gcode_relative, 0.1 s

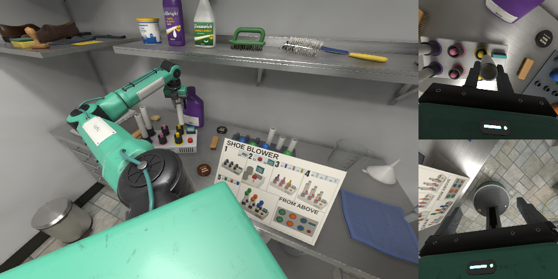R 500 -38 358, 0 0 -100, 0 -100 0, 110. L 256 834 264, 12 22 -97, 89 -46 0, 32. Base. Head 65 40. Camera 90 80 656, 32 69 -65, 91 -42 0

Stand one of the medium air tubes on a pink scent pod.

T2 G91 G1 X-21.0 Y11.4 Z1.3 A-0.1 B0.2 C0.6 S0.0
